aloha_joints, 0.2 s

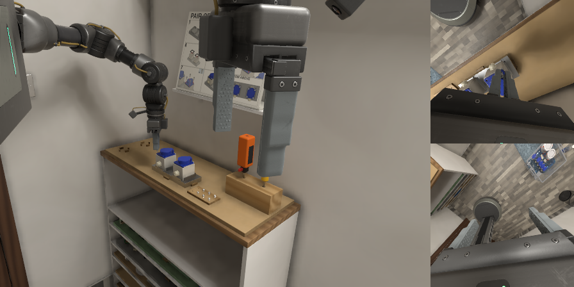R joints -28 135 36 114 -71 35 145, 441 -395 467, 0 0 -100, 0 -100 0, 110. L joints 83 59 -109 92 -65 -4 -76, 475 474 123, 0 0 -100, 31 95 0, 8. Torso joints 919. Base. Camera 316 -661 570, 32 88 -35, 95 -32 5
[1.454, 1.032, -1.909, 1.597, -1.130, -0.072, -1.324, 0.07, -0.484, 2.364, 0.635, 1.994, -1.241, 0.610, 2.538, 1.00, 0.919, 0.000, 0.000, 0.000]

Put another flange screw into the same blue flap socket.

[1.449, 1.025, -1.912, 1.588, -1.130, -0.072, -1.327, 0.00, -0.482, 2.363, 0.635, 1.997, -1.242, 0.610, 2.538, 1.00, 0.919, 0.000, 0.000, 0.000]
